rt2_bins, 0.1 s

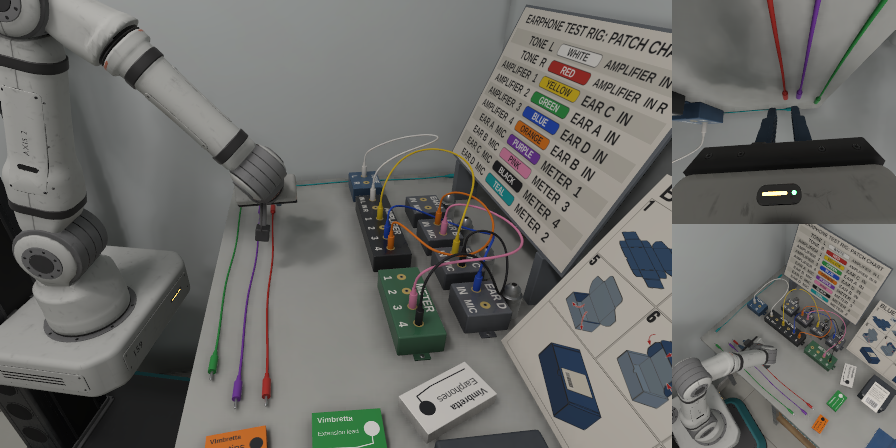R 384 207 860, -19 74 -65, -97 -26 -1, 20. Camera 640 -533 1281, -14 84 -53, 99 15 -1

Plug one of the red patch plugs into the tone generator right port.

0 125 138 120 128 128 128 208
